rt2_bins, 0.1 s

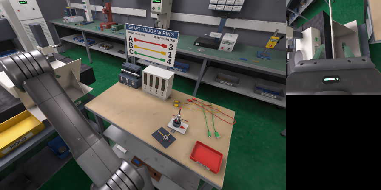R 810 281 243, 67 -21 -71, -69 -53 -50, 60. Base. Camera -86 -25 681, 73 -24 -64, -31 -95 0

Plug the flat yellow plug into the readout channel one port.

0 126 129 130 128 128 128 117 128 128 128
